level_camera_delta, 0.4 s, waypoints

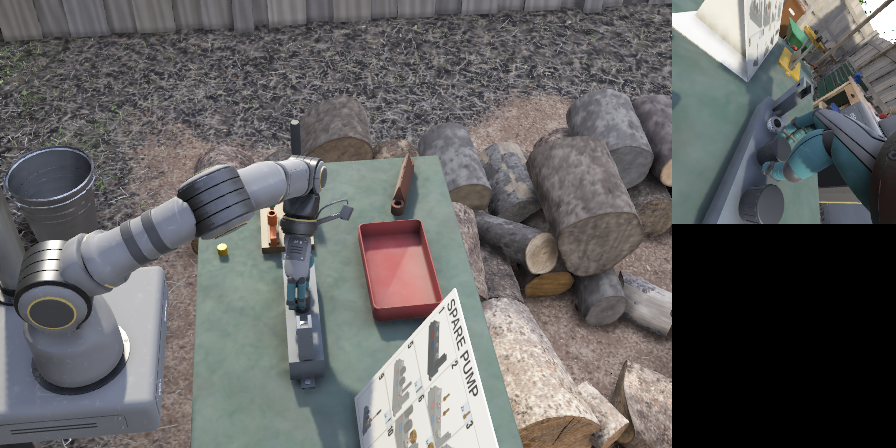R -75 1110 1000, -1 100 0, -20 0 -98, 33, tips 14 17 105, 20 63 106, 5 62 106. Base. Camera 1194, -1 68 73, 100 1 0

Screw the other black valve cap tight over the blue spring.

R500499500500385500501t499500500i500500499m500500500 B500500500
